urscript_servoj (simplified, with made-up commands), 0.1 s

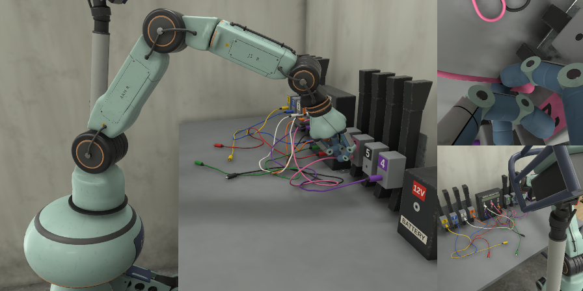R joints 17 20 84 17 41 -30, 604 -149 94, 43 1 -90, 90 4 43, 16, tips 0 28 102, 8 -5 133, -8 -6 132. Torso joints 140. Base. Camera 202 -946 447, 9 94 -33, 99 -12 -6
servoj([0.3035, 0.3526, 1.4724, 0.2986, 0.7165, -0.5167])
rq_move(227)
set_thumb([0.000, 0.028, 0.102])
set_index([0.008, -0.005, 0.133])
set_middle([-0.008, -0.006, 0.132])
set_torso([0.140])
set_base([0.000, 0.000, 0.0000])

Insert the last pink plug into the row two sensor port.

servoj([0.3097, 0.3220, 1.5728, 0.4558, 0.5313, -0.6691])
set_index([-0.009, -0.004, 0.122])
set_middle([0.009, -0.003, 0.123])
set_base([0.000, 0.000, -0.0001])
